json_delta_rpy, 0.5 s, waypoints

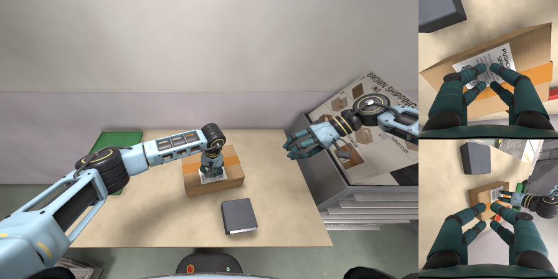R 437 -276 305, -6 67 -74, -7 74 67, 6, tips 19 -11 131, 19 11 131, -19 11 131, -19 -11 131. L 459 -11 132, 0 1 -100, 15 99 0, 5, tips 19 11 131, 19 -11 131, -19 -11 131, -19 11 131. Base. Head 0 50. Camera 131 -1 726, 65 0 -76, 0 -100 0

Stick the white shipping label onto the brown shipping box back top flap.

{"right": {"position": {"x": 0.5, "y": -0.5, "z": -0.6}, "rotation": {"roll": 0.0, "pitch": 0.1, "yaw": 0.0}, "thumb": {"thumb_x": 0.3, "thumb_y": 0.0, "thumb_z": -0.1}, "index": {"index_x": 0.0, "index_y": -0.6, "index_z": 0.4}, "middle": {"middle_x": 0.0, "middle_y": -0.1, "middle_z": -0.7}, "ring": {"ring_x": 0.0, "ring_y": -0.5, "ring_z": 0.4}}, "left": {"position": {"x": 4.0, "y": -18.1, "z": -19.4}, "thumb": {"thumb_x": 0.0, "thumb_y": -0.1, "thumb_z": 0.0}, "index": {"index_x": 0.0, "index_y": -0.3, "index_z": 0.1}, "middle": {"middle_x": 0.0, "middle_y": 0.0, "middle_z": 0.7}, "ring": {"ring_x": 0.0, "ring_y": -0.1, "ring_z": 0.0}}, "base": {"forward": 0.0, "left": 0.1, "turn_left": 0.0}}
